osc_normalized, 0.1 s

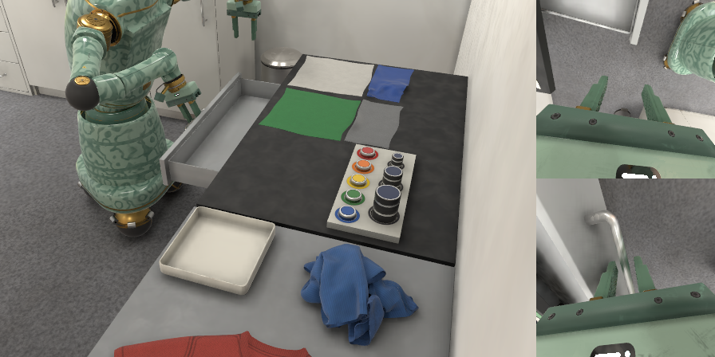R 497 -246 706, 41 0 -91, -91 -1 -41, 28. L 547 92 875, 0 1 -100, -100 1 0, 56. Base. Camera 1190 -1509 1553, -26 75 -61, 95 33 0

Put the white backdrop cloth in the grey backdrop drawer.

[-0.018, -0.001, 0.035, 0.007, 0.052, 0.001, 0.49, 0.005, -0.006, 0.000, 0.000, 0.000, 0.000, -0.01, 0.000, 0.000, 0.000]
